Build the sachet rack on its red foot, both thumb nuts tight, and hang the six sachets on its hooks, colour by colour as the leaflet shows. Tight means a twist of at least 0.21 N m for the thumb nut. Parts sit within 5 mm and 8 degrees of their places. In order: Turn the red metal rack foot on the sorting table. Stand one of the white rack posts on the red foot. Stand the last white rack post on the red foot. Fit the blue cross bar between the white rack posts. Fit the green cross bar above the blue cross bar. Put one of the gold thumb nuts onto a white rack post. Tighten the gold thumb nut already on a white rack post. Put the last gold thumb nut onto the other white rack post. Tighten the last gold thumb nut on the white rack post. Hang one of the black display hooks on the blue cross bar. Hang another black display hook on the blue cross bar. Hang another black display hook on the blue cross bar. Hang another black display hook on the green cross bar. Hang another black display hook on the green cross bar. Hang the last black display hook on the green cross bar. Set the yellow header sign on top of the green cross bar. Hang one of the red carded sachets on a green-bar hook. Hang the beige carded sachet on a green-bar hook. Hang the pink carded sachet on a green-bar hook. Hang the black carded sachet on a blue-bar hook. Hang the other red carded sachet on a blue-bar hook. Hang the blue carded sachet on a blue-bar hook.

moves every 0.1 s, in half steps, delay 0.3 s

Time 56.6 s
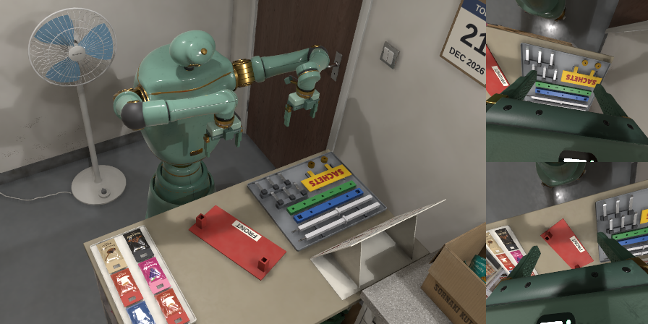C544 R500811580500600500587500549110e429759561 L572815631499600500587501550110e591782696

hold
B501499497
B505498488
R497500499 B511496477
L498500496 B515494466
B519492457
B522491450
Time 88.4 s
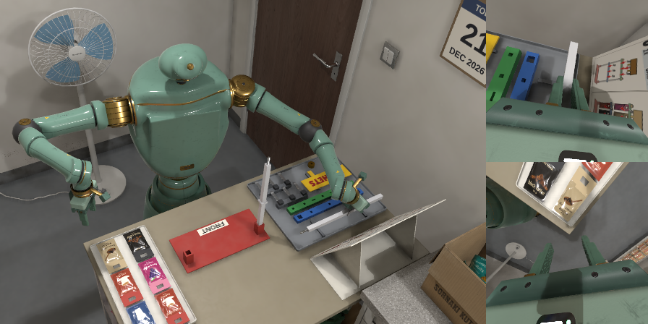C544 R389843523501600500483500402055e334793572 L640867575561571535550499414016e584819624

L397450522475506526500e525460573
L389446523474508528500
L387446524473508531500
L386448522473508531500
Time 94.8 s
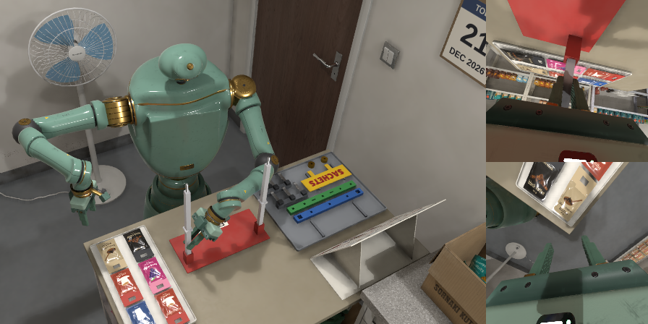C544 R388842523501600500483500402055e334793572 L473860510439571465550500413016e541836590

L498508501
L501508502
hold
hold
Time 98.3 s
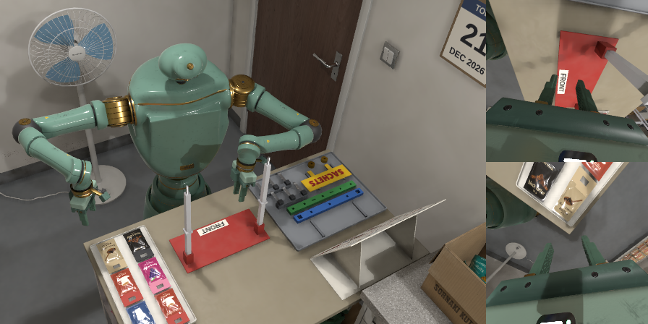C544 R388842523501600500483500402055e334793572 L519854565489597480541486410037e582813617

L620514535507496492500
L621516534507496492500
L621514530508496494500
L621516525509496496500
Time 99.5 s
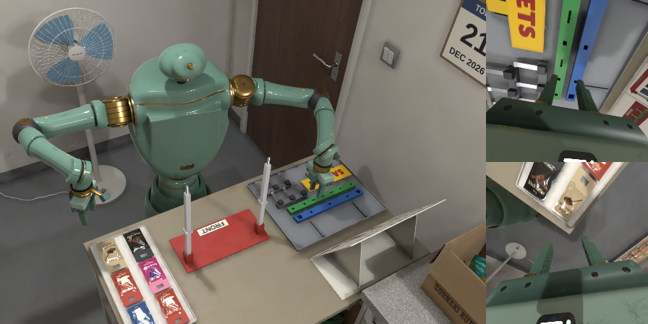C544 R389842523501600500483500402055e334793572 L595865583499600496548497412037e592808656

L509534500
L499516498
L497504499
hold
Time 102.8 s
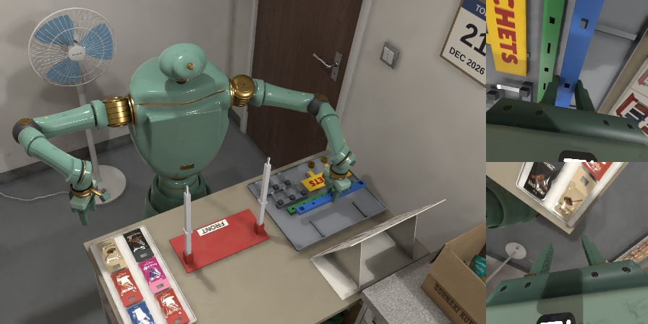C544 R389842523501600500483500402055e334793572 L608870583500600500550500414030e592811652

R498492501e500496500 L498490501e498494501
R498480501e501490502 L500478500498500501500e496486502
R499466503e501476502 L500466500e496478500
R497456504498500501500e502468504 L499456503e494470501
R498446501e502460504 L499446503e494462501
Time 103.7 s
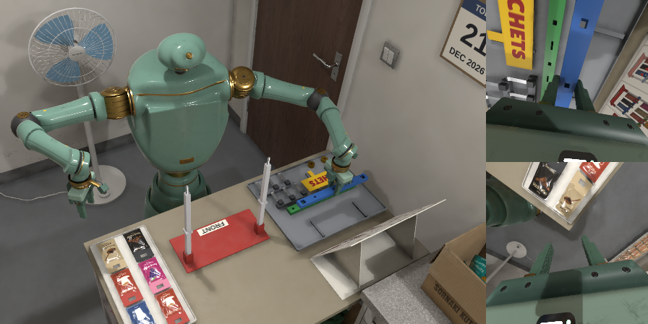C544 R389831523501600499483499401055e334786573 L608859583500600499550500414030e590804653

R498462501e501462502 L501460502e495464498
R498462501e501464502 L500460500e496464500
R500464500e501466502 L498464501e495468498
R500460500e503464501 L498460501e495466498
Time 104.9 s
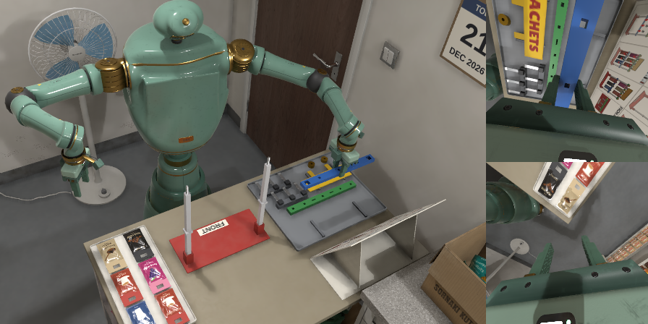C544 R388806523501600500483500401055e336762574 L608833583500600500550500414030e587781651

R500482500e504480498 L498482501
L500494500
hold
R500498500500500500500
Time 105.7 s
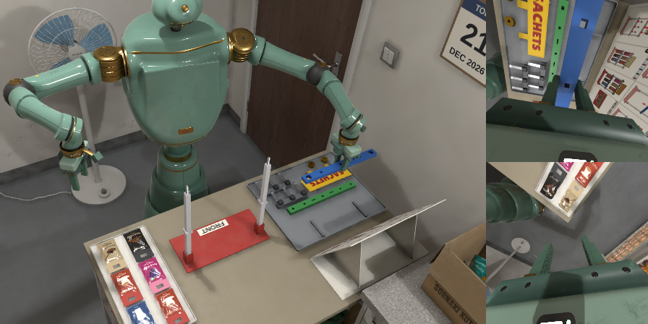C544 R389799523501600500483500401055e336754574 L608827583500600500550500414030e585773651

R498498501 L457478459
L443472443
L428464431
L422460427
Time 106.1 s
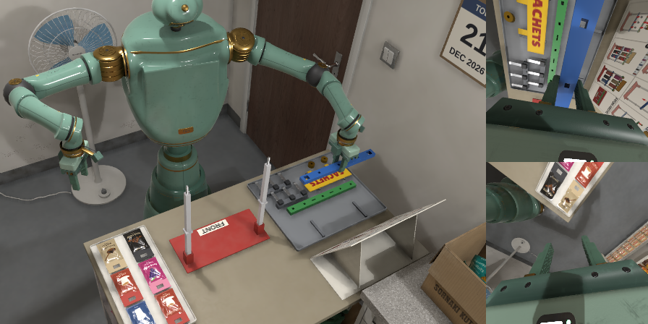C544 R389799523501600500483500401055e336754574 L605825580500600500551500414030e585773649

L417454427
L416448430
L415444435
L415440439
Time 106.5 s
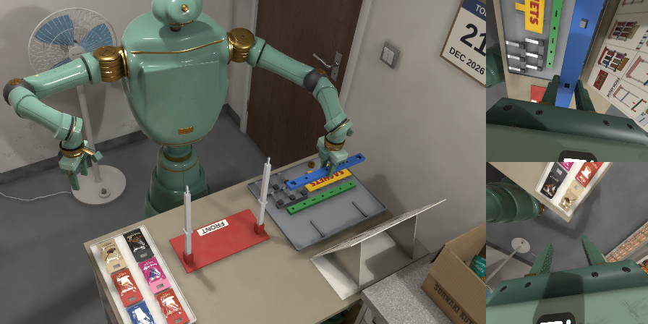C544 R389799523501600500483500401055e336754574 L590818565500600500551500414030e582772637

L415438444501502502500
L414434447
L411434450
L413432454
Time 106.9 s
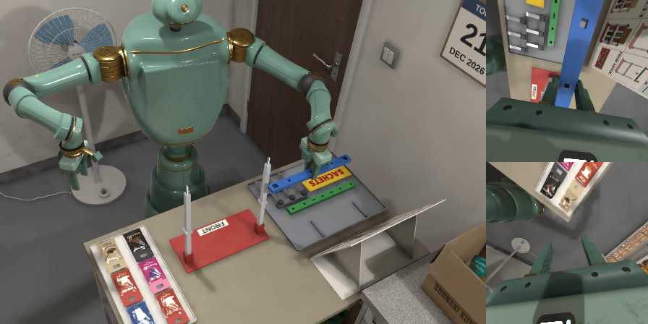C544 R389799523501600500483500401055e336754574 L573806551500600500551500414030e576766623

L411430459
L411428464
L412426470
L412428474
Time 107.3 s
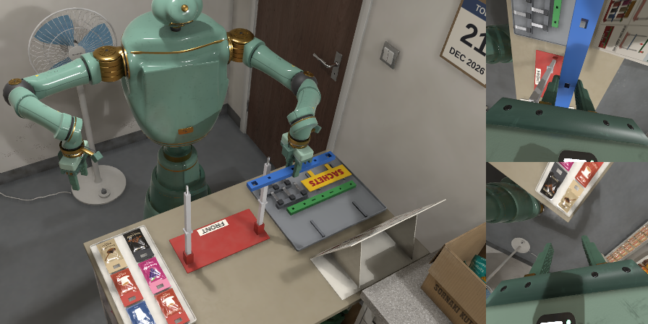C544 R389799523501600500483500401055e336754574 L555793540499600500550501413030e566757610

L420442482
L435462485
L462494492
L487520497
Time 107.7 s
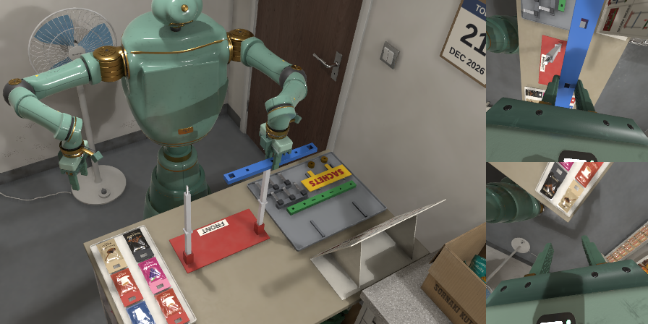C544 R388799523501600500483500401055e336754574 L536778533499600500550501413030e554745601

L500520500
L501506502
hold
hold
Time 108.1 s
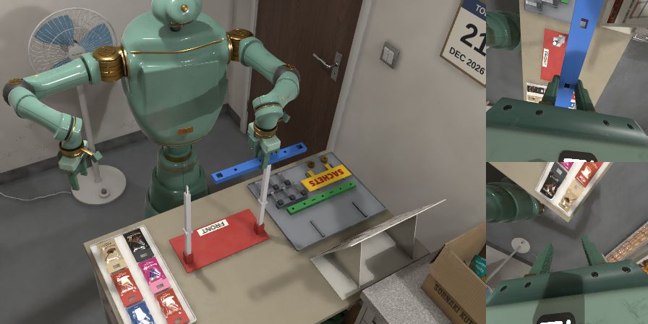C544 R388799523501600500483500401055e336754574 L529778531499600500550501413030e549743597

L484498499501500497500
L465498497
L439498494
L420498492500502500500
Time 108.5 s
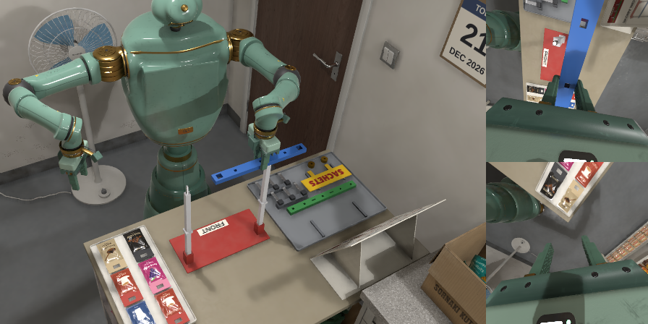C544 R388799523501600500483500401055e336754574 L529779531499600500550500413030e549744598

L413500491
L420502492
L445510496e464512486
L469520500
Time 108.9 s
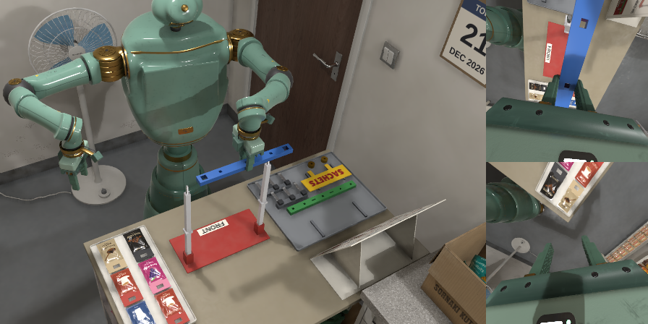C544 R388799523501600500483500401055e336754574 L516779529500600501549501413030e542743594

L489528501500500500500
L498528501
L500526500
L500524500
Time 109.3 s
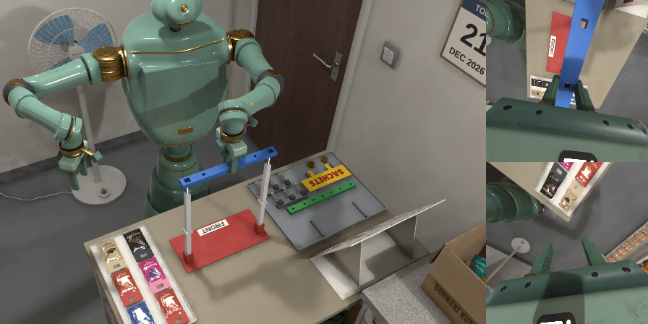C544 R388799523501600500483500401055e336754574 L505782528500600501549500413030e535744591

L501522502
L501518502
hold
hold
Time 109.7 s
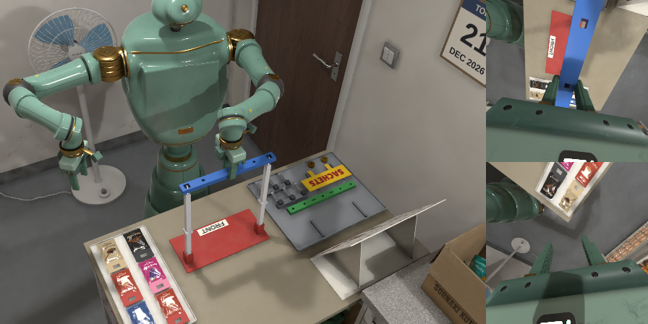C544 R388799523501600500483500401055e336754574 L505788528500600501549501413030e535748591

hold
L499500503
L499504503
L501508502
L501508502
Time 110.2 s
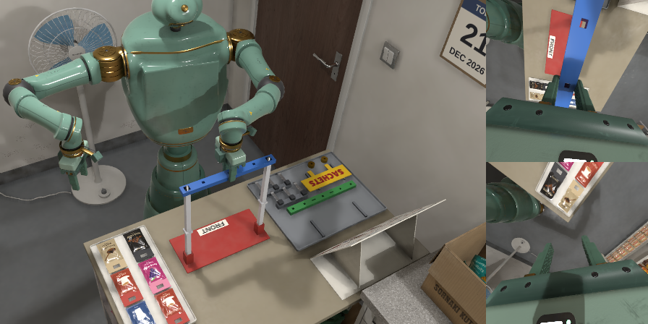C544 R388799523501600500483500401055e336754574 L505790528500600501549501413030e536750591

L501508502
L501506502
L501508502
L498508501
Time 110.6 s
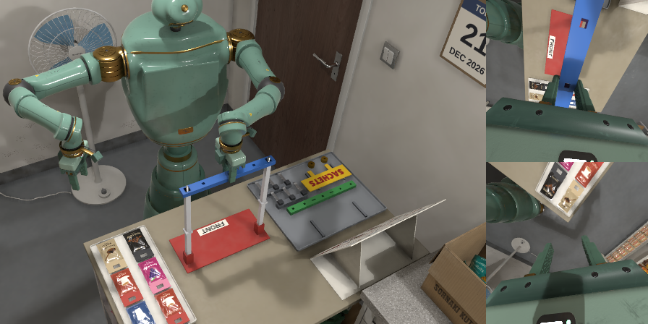C544 R388799523501600500483500401055e336754574 L505792528500600501549501413030e536751591

L498508501
L501506502
L501504502
hold
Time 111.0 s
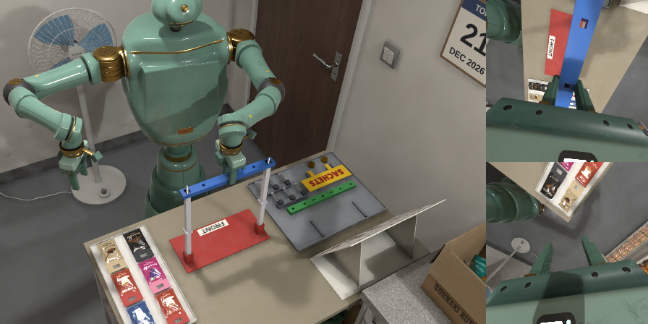C544 R388799523501600500483500401055e336754574 L505794528500600501549501413030e536752591

hold
hold
L501512502
L501528502
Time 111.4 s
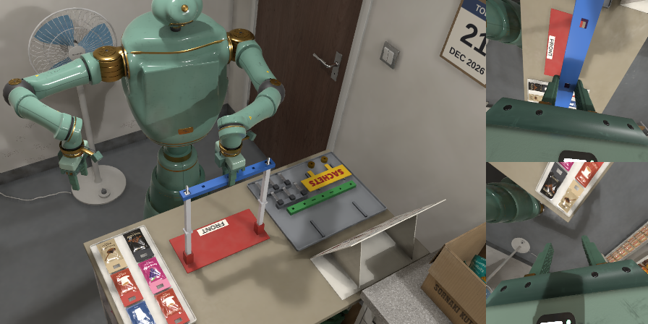C544 R389799523501600500483500401055e336754574 L505795528500600501549500413030e537753591

L501548502
L500562500
L498572501
L498572501
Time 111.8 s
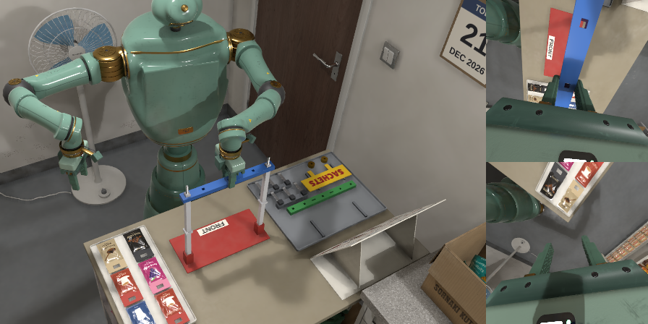C544 R388799523501600500483500401055e336754574 L505799528500600501549500413030e537755591

L501572502
L501572502
L501570502
L498568501
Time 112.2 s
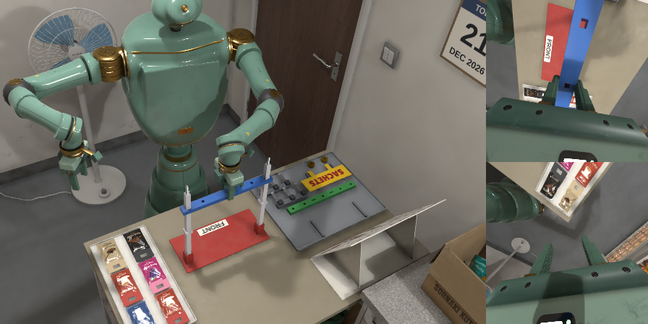C544 R388799523501600500483500401055e336754574 L505814528501600501549501413030e537764592

L500558500
L501544502
L501530502
L501522502498500501500
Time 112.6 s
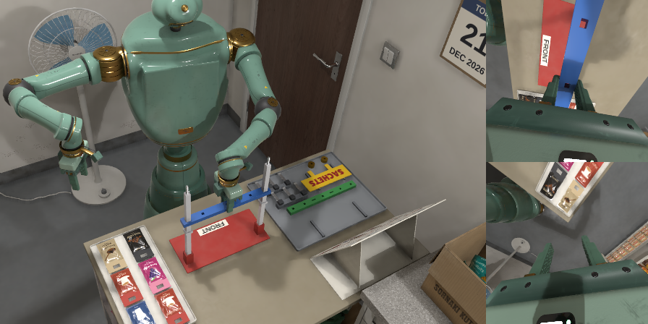C544 R388799523501600500483500401055e336754574 L505830528501600501549501413030e536773593

L498518501
L498514501
hold
L501502502
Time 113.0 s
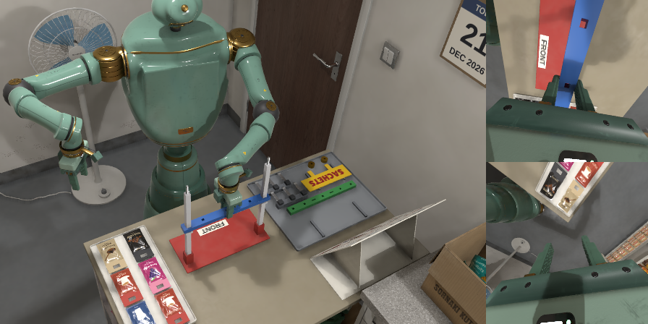C544 R388798523501600500483500401055e336754574 L506836529500600500549500413030e535777594

hold
hold
L500498500
hold
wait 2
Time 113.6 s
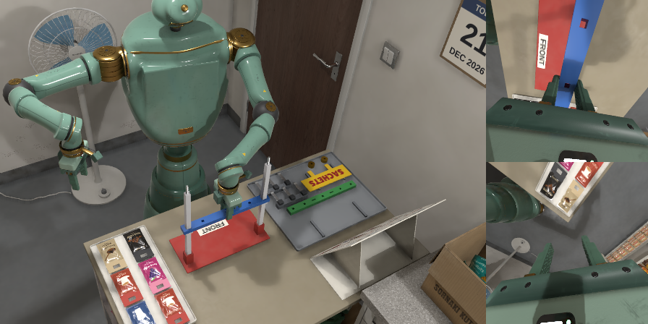C544 R388799523501600500483500401055e336754574 L505838528500600500549500413030e535778594

L501500502500500500516
hold
hold
hold
L498494501
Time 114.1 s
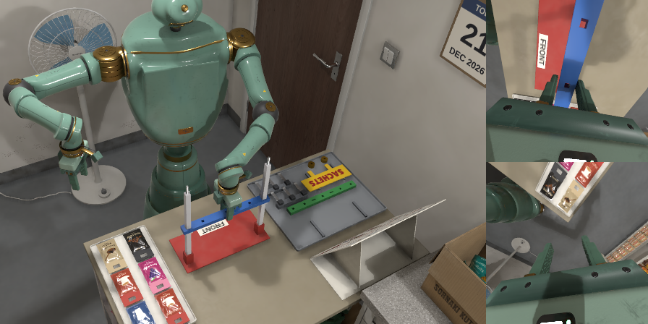C544 R388799523501600500483500401055e336754574 L505838528500600500549500413046e534778594

L499482503
L499466503499500498500
L503450505
L504448522500500500491
L510464562500500500500
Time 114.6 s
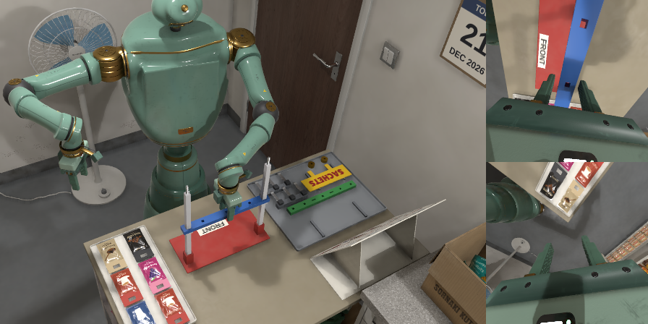C544 R388799523501600500483500401055e336754574 L505836529500600500549500413046e535778594

L516482597
L521496619
L525502624
L532508625
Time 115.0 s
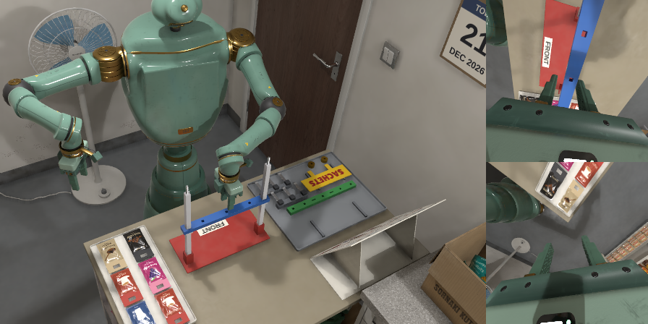C544 R388799523501600500483500401055e336754574 L506827534501600499549499413037e543774596

L542514617
L556522613
L569528604
L580532595
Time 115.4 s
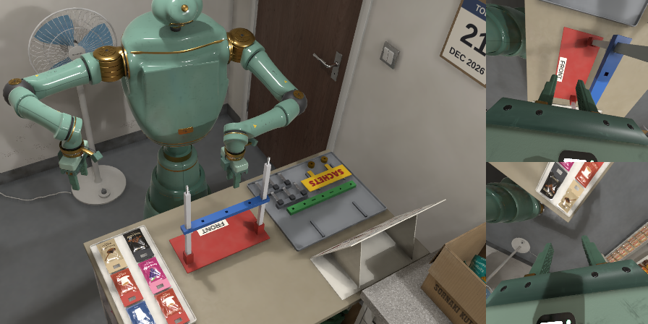C544 R388799523501600500483500401055e336754574 L511827559501600498549498413037e562775609

L587536587503498501500
L593540577
L598544568
L603546561
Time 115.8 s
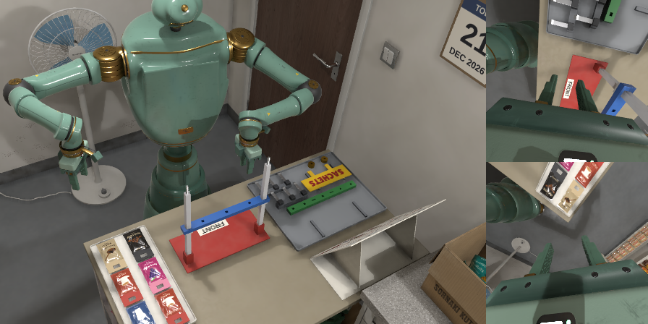C544 R389798523501600500483500401055e336754574 L524832581501600499549499413037e577776629

L605546551
L609546540
L612550528
L612552514
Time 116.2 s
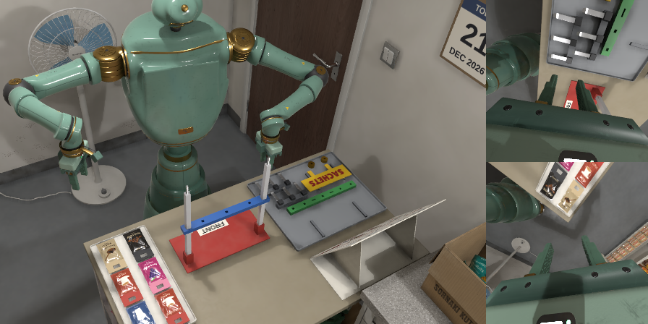C544 R389798523501600500483500401055e336754574 L544841595500600500550500413037e585776653

L611552499
L611550481
L608550471
L605552464
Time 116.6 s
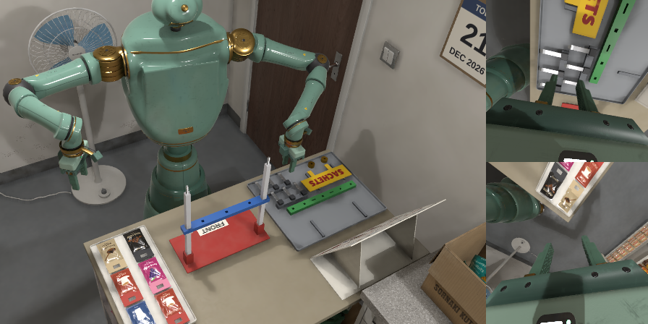C544 R388798523501600500483500401055e336754574 L567851602500600500550500413037e587773667

L594552465
L574552470499498498500
L552552479
L523548489
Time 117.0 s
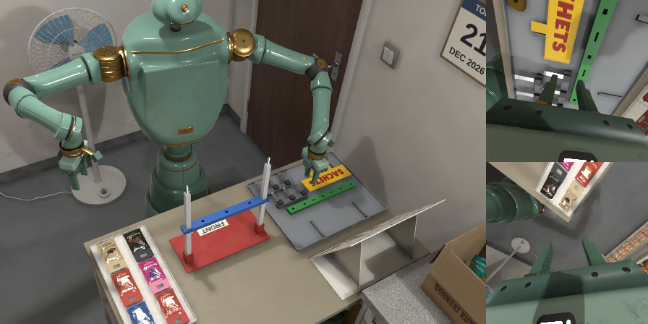C544 R389798523501600500483500401055e336754574 L590862597500600500550500413037e585778662

L505536496
L496520497
hold
hold
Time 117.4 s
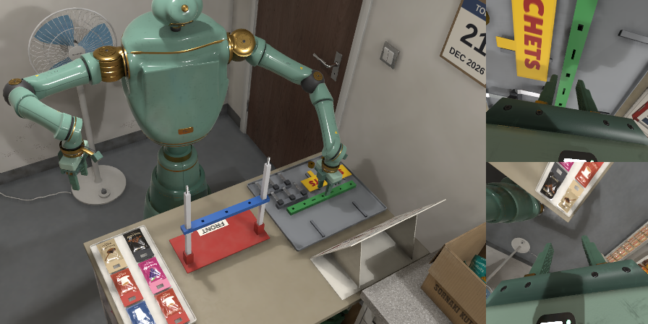C544 R389798523501600500483500401055e336754574 L602873593500600501550500414037e582785654

hold
hold
hold
hold
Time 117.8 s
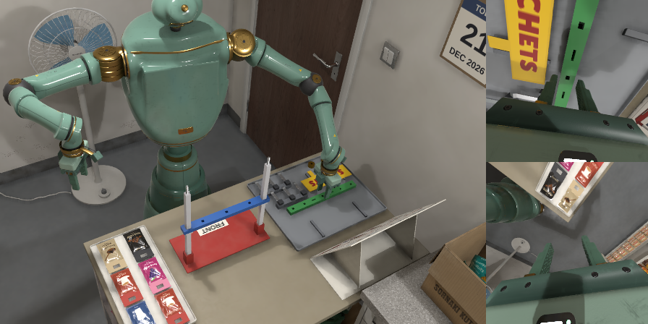C544 R389798523501600500483500401055e336754574 L602875593501600500550500414037e581786653

L499498498
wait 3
L502510504
L504520505
L504524503
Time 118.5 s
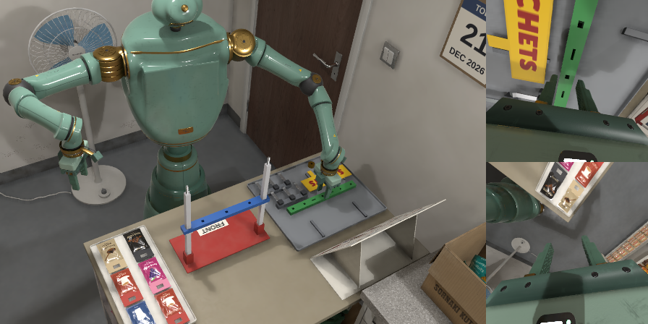C544 R389798523501600500483500401055e336754574 L602875593501600500550500414037e581786653

L501522502
L500520500
L500516500
L500510500
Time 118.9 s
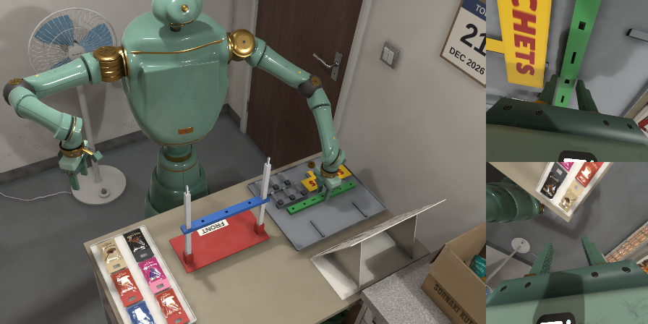C544 R389798523501600500483500401055e336754574 L603879593501600500550500414037e580788652

hold
hold
L499498503500500500463
hold
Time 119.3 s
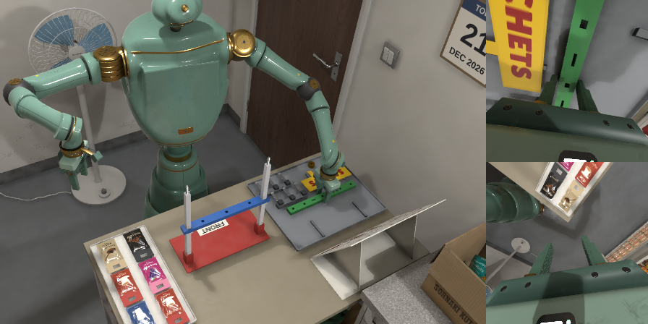C544 R389798523501600500483500401055e336754574 L603882593501600500550500414037e579790650

L500500500
hold
L500498500
L500488500
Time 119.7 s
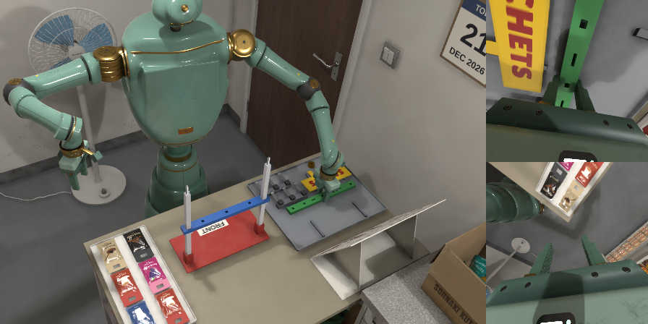C544 R389798523501600500483500401055e336754574 L603882593501600500550500414030e579790650

L500474500
L500458500
L501452502
L501452502
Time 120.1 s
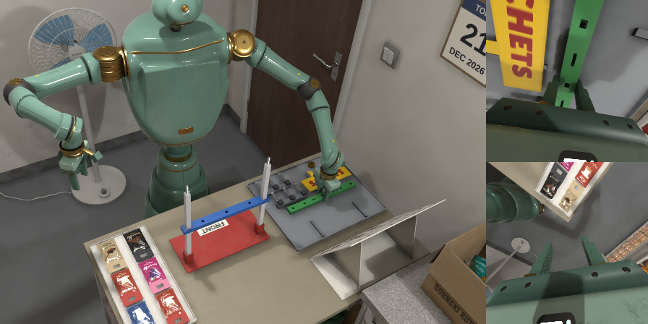C544 R389799523501600500483500401055e336754574 L603882593501600500550500413030e579790651

L500460500
L500476500
hold
hold
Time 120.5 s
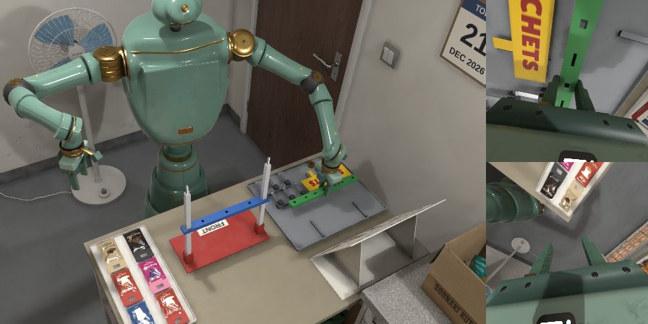C544 R389798523501600500483500401055e336754574 L603871593501600500550499414030e582785654

hold
L497488488
L491474473
L482456451
L475444432
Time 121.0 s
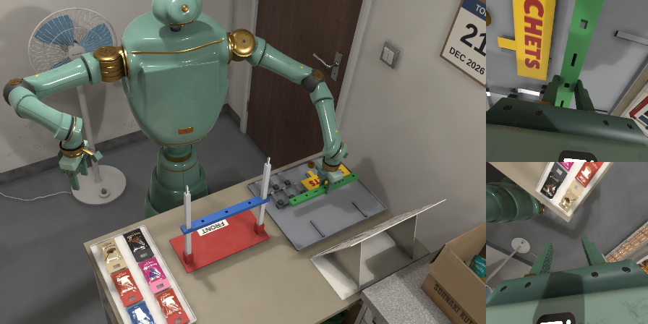C544 R389798523501600500483500401055e336754574 L603870593501600500550500414030e583784655

L471432418
L466426412
L459420413
L455416417500502500500
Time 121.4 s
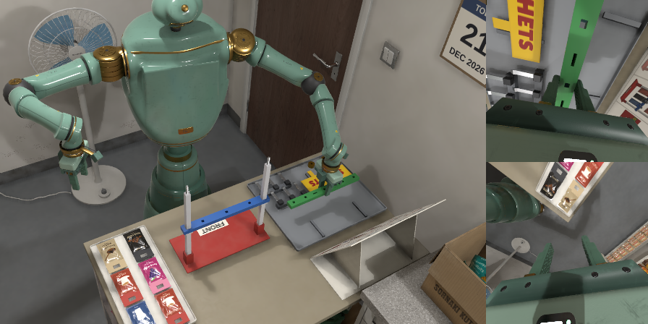C544 R389798523501600500483500401055e336754574 L599860582501600500550500414030e582782649

L450412424e483464439
L444414432
L440412436
L438412441
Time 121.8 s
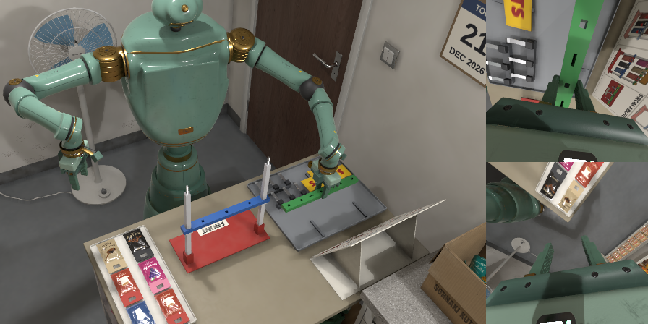C544 R389798523501600500483500401055e336754574 L591844563501600500550500413030e579779635

L434410443
L433412446
L430410448
L429408450500502500500
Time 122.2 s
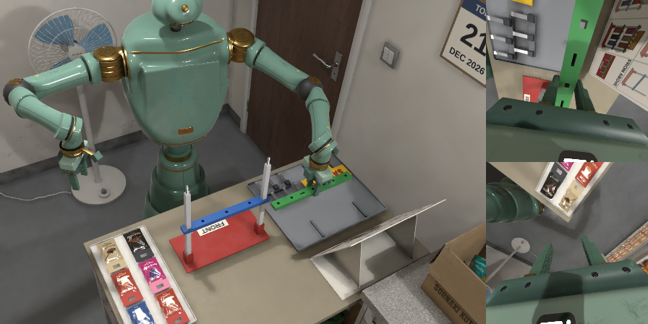C544 R389798523501600500483500401055e336754574 L578826550501600500550500413030e575771623

L427410456
L423410462
L421412470
L415412477
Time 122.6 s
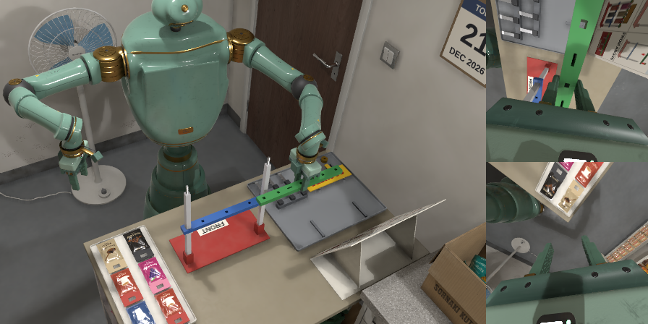C544 R389799523501600500483500401055e336754574 L564807538501600500549500413030e567761611

L411412486
L411418495
L418432500
L430452503
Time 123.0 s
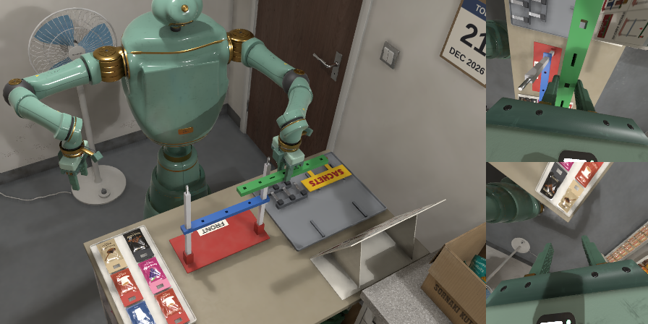C544 R389799523501600500483500401055e336754574 L547789532501600500550500413030e557750602

L459488502
L485518501
L498522501
hold
